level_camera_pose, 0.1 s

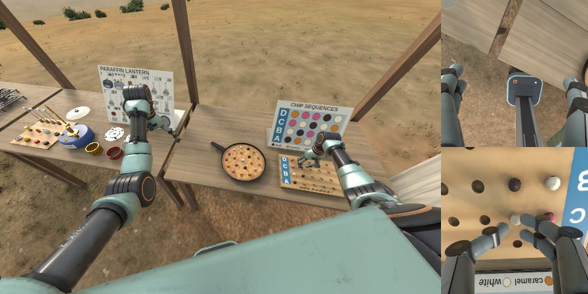R 484 738 430, 0 100 0, -98 0 18, 13, tips 0 -16 144, 12 15 145, -12 14 145. L -283 526 447, 0 100 0, 97 0 24, 126, tips 0 75 145, 12 -74 147, -12 -74 147. Base. Camera 793, 0 79 61, 100 0 0
R621684358500600500402500518013t500500500i500500500m500500500 L429632362500600500597500524126t500500500i500500500m500500500 B500500500

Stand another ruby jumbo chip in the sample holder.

R618679357500600500402500518018t500497501i500502501m500503501
